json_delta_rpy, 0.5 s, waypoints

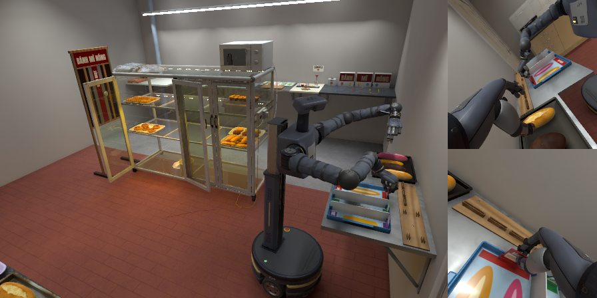R 551 28 68, 7 3 -100, 99 8 8, 0, tips 15 39 124, 24 52 126, 6 53 125, -10 42 56, -22 42 51. L 486 392 231, 4 -25 -97, -14 96 -26, 68, tips 15 -5 124, 24 -88 126, 6 -88 125, -10 -40 66, -21 -39 60. Base. Camera 564 -1518 959, -53 73 -42, 82 57 -5

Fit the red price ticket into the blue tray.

{"right": {"position": {"x": 0.0, "y": 0.0, "z": -6.0}, "thumb": {"thumb_x": 0.5, "thumb_y": 3.0, "thumb_z": -1.0}, "index": {"index_x": -0.5, "index_y": -2.5, "index_z": -0.5}, "middle": {"middle_x": 0.0, "middle_y": -2.0, "middle_z": -0.6}, "ring": {"ring_x": -0.1, "ring_y": 0.2, "ring_z": -0.1}, "little": {"little_x": 0.4, "little_y": 0.0, "little_z": -0.1}}, "left": {"position": {"x": 0.0, "y": 0.0, "z": 0.4}, "rotation": {"roll": 0.0, "pitch": 0.2, "yaw": 0.7}, "grip": 0.77, "thumb": {"thumb_x": 0.0, "thumb_y": 4.0, "thumb_z": 0.0}, "index": {"index_x": 0.0, "index_y": -4.0, "index_z": 0.0}, "middle": {"middle_x": 0.0, "middle_y": -3.0, "middle_z": 0.0}, "ring": {"ring_x": -0.3, "ring_y": 0.4, "ring_z": 0.1}, "little": {"little_x": -0.3, "little_y": 0.1, "little_z": 0.8}}, "base": {"forward": -1.0, "left": 0.0, "turn_left": 0.0}}
